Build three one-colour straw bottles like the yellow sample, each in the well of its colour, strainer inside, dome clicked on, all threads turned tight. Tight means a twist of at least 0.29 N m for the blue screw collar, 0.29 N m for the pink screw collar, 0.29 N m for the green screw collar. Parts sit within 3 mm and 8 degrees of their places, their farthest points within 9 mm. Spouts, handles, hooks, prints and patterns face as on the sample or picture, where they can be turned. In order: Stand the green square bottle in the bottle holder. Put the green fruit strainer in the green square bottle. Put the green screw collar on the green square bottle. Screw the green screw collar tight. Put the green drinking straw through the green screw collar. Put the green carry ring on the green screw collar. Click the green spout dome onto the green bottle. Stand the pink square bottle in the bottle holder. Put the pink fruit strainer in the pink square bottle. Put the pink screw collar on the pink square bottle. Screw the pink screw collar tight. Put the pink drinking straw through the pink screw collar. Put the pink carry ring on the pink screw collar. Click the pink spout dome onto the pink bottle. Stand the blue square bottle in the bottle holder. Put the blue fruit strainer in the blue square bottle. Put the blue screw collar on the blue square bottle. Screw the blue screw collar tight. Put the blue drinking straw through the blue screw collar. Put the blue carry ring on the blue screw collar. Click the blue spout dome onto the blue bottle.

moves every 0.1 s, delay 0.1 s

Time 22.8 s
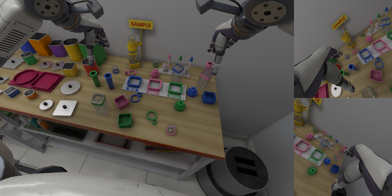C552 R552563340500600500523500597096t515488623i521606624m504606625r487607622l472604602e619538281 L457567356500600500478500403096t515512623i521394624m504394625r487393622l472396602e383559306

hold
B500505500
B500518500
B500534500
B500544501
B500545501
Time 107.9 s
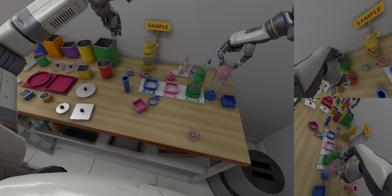C552 R574576352500600500418500557031t515523624i524569625m506569625r490541556l478541551e628536267 L466571394500600500495500400048t515485624i524422625m506421625r490460566l479461559e402551322

R451493474499501500500
R450496478499501501500
R448497482500502501500e490485510
R447499484
R446500487500501500500
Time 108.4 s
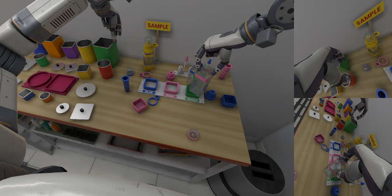C552 R548573340500600500420500560031t515523624i524569625m506569625r490543556l478541551e626530268 L466571394500600500495500400048t515485624i524422625m506421625r490460566l479461559e402551322

R445502490500502500500
R444503494e472484527
R444505497e467484529
R445507500500501500500e463486530
R446511503500502500500e460490530
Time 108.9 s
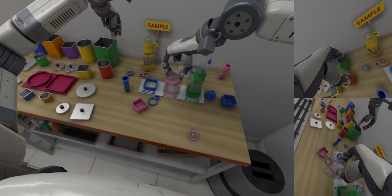C552 R520574336501600500421501561031t515523624i524569625m506569625r490543556l478541551e614522281 L466571394499600500495500400048t515485624i524422625m506421625r490460566l479461559e402551322

R447514506500502501500e458493529
R450520508500502501500
R454527509
R464531507500501500500
R478531505
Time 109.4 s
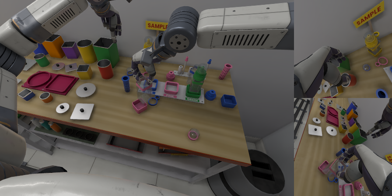C552 R495584339500600499423501563031t515523624i524569625m506569625r490543556l478541551e592521295 L466571394500600500495500400048t515485624i524422625m506421625r490460566l479461559e402551322

R491523503
R498511501
hold
hold
R500500500500501500500
Rt502528491e499496499
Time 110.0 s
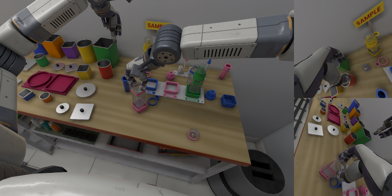C552 R491592340500600499423501564031t515523624i524569625m506569625r490543556l478541551e586525300 L466571394500600500495500400048t515485624i524422625m506421625r490460566l479461559e402551322

hold
hold
R500502499
R501506500501501500500
R501508500
